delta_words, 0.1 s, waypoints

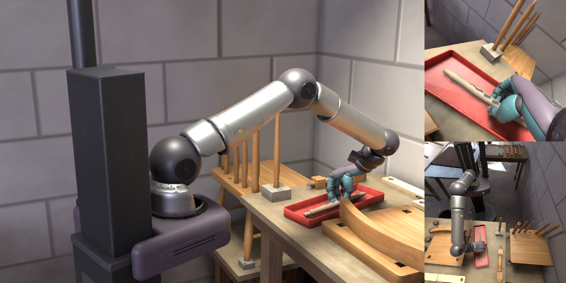R 372 576 1355, -9 99 -8, -63 0 77, 14, tips 15 31 125, 21 61 125, 5 60 125, -12 59 121, -28 57 109. Base. Camera 595, 0 27 96, 100 1 0

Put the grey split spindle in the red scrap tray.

R down 1 near 1 tipaway 0 open 21t500489500i500510500m499514500r500512500l500512501 B500500500
